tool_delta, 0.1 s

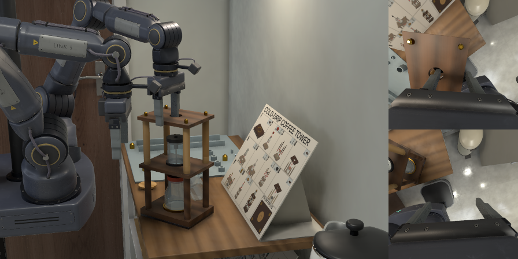R -178 419 1285, 0 100 0, -1 0 -100, 110. L -76 409 1492, 1 100 1, -54 1 -84, 62. Base. Camera 712, 0 28 96, 100 1 0

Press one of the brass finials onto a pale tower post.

R500500500500500500500 L498498474499500501500
